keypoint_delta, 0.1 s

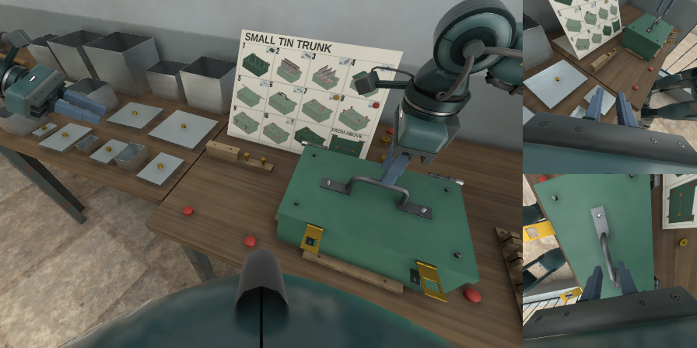R 219 295 273, 0 100 0, 38 0 92, 28. L -352 286 430, 82 57 8, 9 0 -100, 24. Base. Head 0 48. Camera 1284, 0 74 67, 100 0 0

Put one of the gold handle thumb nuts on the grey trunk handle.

R514490512487501498501500512 L500500500500500500500500500 B500500500 E500500
